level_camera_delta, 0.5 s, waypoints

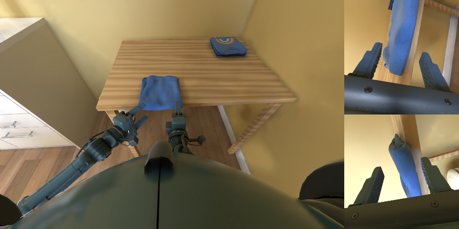R 23 413 344, 1 14 99, -1 99 -14, 60. L -118 418 339, 55 11 83, 1 99 -13, 60. Base. Head -4 52. Camera 1197, 0 79 62, 100 0 0

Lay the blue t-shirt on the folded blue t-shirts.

R498502528500500500500 L500502528500500500500 E500500
